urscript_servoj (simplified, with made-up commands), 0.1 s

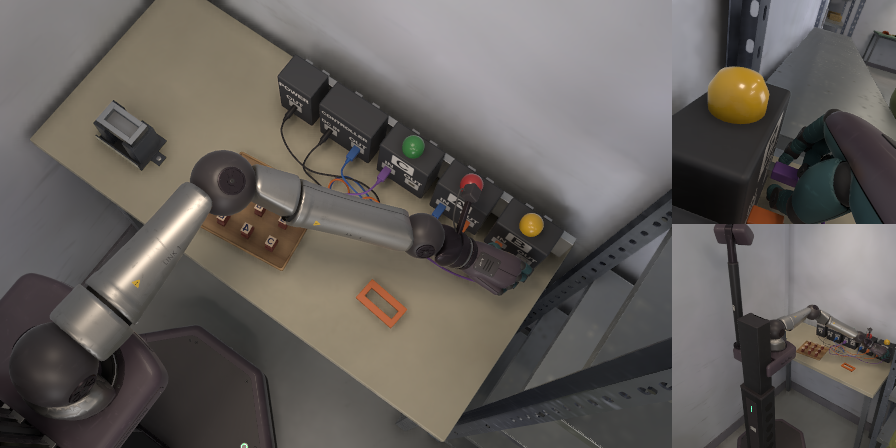R joints 3 93 -63 60 49 9 63, 662 -455 52, 44 -24 -87, -3 -97 25, 8, tips 15 34 124, 15 70 126, 6 44 74, -10 40 65, -21 39 59. Torso joints 804. Camera 183 -386 1461, 24 16 -96, 58 -81 0
servoj([0.0545, 1.6304, -1.0927, 1.0504, 0.8510, 0.1491, 1.1031])
rq_move(233)
set_thumb([0.015, 0.034, 0.124])
set_index([0.015, 0.070, 0.126])
set_middle([0.006, 0.044, 0.074])
set_ring([-0.010, 0.040, 0.065])
set_little([-0.021, 0.039, 0.059])
set_torso([0.804])

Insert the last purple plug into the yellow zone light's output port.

servoj([0.0601, 1.6217, -1.0783, 1.0583, 0.8479, 0.1376, 1.0897])
rq_move(239)
set_thumb([0.015, 0.029, 0.125])
set_index([0.015, 0.064, 0.126])
set_middle([0.006, 0.044, 0.075])
set_ring([-0.010, 0.040, 0.066])
set_little([-0.021, 0.039, 0.060])
